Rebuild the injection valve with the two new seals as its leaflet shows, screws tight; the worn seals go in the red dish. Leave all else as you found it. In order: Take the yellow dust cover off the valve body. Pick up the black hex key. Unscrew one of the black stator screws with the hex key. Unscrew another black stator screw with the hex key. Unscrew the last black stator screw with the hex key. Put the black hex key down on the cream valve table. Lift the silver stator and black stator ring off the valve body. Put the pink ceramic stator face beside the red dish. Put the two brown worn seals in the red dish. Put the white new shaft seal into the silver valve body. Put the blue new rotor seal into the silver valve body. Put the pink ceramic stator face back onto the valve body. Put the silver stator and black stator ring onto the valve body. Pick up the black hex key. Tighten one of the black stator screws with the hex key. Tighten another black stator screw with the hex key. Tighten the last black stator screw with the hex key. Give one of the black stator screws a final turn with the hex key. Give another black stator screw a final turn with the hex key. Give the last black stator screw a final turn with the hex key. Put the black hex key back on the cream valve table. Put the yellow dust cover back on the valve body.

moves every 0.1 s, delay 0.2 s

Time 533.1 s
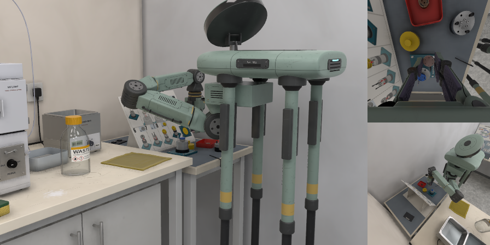C509 R511586753500600501581501441026e449541692

R474510481e502510462
R492519494e499509487
R500518500
R500510501500500500500
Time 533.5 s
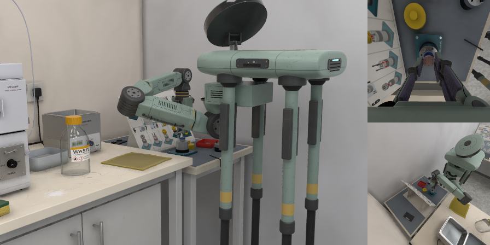C509 R498589744500600500581500441026e448546671

R500504500
hold
R500500500
hold
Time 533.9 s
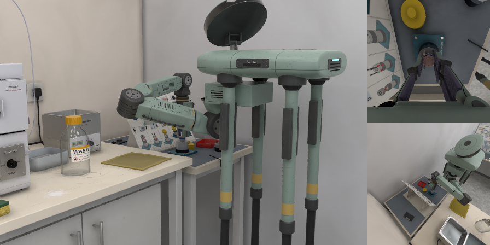C509 R498591744500600500581500441026e448547672

hold
hold
R500501500
R500502500
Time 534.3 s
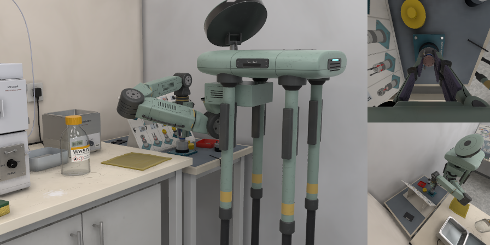C509 R498591744500600500581500441026e448548671

R500503500
R500503500
hold
hold
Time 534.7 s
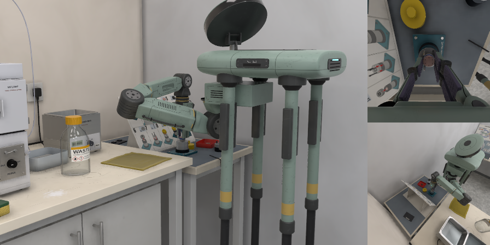C509 R498592744500600500581500441026e448548671

hold
hold
hold
hold
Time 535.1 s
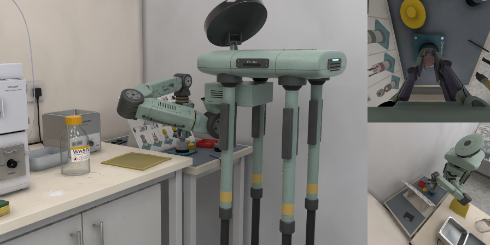C509 R498592744500600500581500441026e448548671

hold
hold
hold
hold
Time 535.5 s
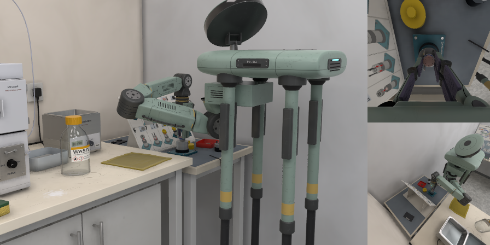C509 R498592744500600500581500441026e448548671

hold
hold
hold
hold
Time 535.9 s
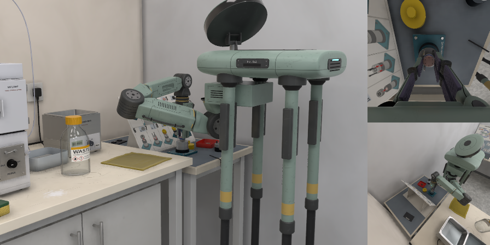C509 R498592744500600500581500441026e448548671

hold
R500501500500500500511
hold
hold
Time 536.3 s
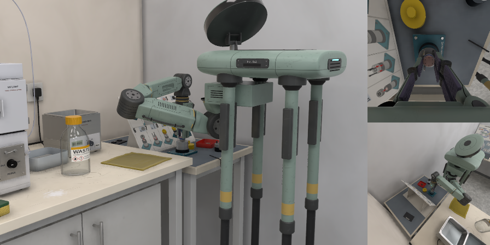C509 R498592744500600500581500441028e448548671

hold
R500493500
R500481500
R510477503500500500539
